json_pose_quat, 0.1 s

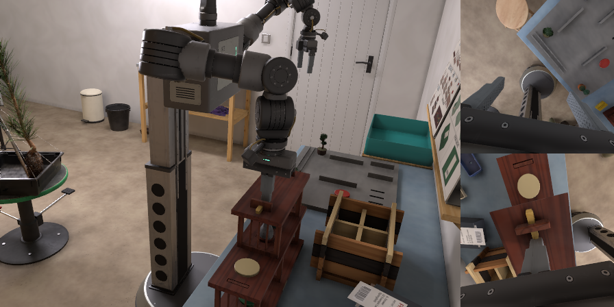R 434 -553 282, 0 0 -100, -100 9 0, 0. L 360 360 425, 0 0 -100, 50 -87 0, 110. Base. Camera 593 -1320 732, -29 87 -40, 94 33 4
{"right": {"position": [0.434, -0.553, 0.282], "rotation": [0.000, 0.676, -0.737, 0.001], "gripper": 0.000}, "left": {"position": [0.360, 0.360, 0.425], "rotation": [0.001, 0.966, 0.258, 0.000], "gripper": 0.110}, "base": [0.000, 0.000, 0.000]}

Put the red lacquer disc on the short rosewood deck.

{"right": {"position": [0.434, -0.547, 0.293]}}
